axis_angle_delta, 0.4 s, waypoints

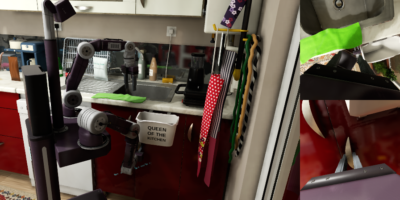R 469 81 580, 70 71 0, 71 -70 0, 21. L 416 126 1003, 5 0 -100, 28 -96 1, 61. Camera -228 -1145 1412, 50 80 -32, 85 -52 4

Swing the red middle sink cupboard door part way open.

right position: -3.0 -4.1 0.0; rotation: 0.00 0.01 1.00 7.0; gripper: 0.0
left position: -0.9 -7.9 -2.6; rotation: -0.05 -0.18 0.98 17.5
